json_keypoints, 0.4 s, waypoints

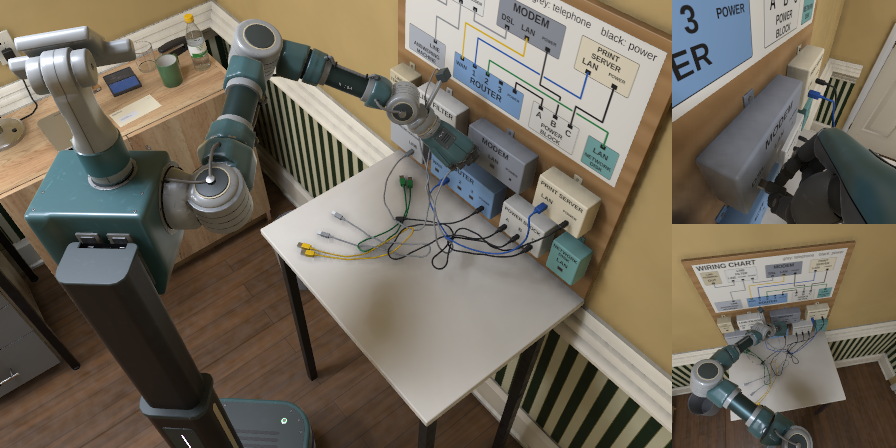R 408 -624 262, 39 -32 -86, -69 -72 -5, 0, tips 17 37 124, 17 58 125, 6 45 62, -10 43 56, -22 42 51. Base. Camera -626 -485 1248, 64 11 -76, 8 -99 -8
{"arm": {"points": [361.2, -586.1, 366.1, 415.1, -616.9, 263.0, 401.2, -631.3, 262.0], "thumb": [16.6, 36.5, 124.0], "index": [17.2, 58.0, 124.8], "middle": [6.5, 45.0, 62.4], "ring": [-10.0, 43.1, 55.8], "little": [-21.8, 41.7, 51.2]}, "base": [0.0, 0.0, 0.000]}

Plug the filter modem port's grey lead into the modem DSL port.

{"arm": {"points": [362.9, -588.2, 366.3, 416.9, -619.1, 263.2, 403.1, -633.4, 262.2], "thumb": [20.2, 53.6, 117.9], "index": [19.6, 40.6, 117.8], "middle": [6.4, 45.0, 63.3], "ring": [-10.2, 43.4, 55.6], "little": [-21.4, 41.7, 51.2]}, "base": [0.2, -0.1, 0.000]}
